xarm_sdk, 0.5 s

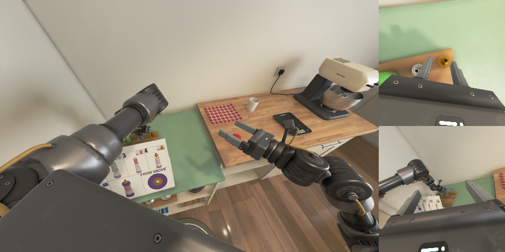R 444 -14 1288, 42 90 -7, 84 -42 -34, 110. L 566 497 939, 55 6 -83, 13 -99 1, 45. Camera 125 26 1615, 63 23 -74, 34 -94 0
right.set_servo_cartesian([444.0, -13.5, 1287.6, -101.9, -70.0, -13.8])
right.set_gripper_position(850)
left.set_servo_cartesian([565.7, 497.2, 939.5, 179.1, -33.8, 7.7])
left.set_gripper_position(349)

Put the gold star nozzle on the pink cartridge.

right.set_servo_cartesian([443.9, -13.3, 1287.7, -101.8, -70.0, -13.8])
left.set_servo_cartesian([585.2, 483.8, 927.5, 179.8, -35.5, 3.1])
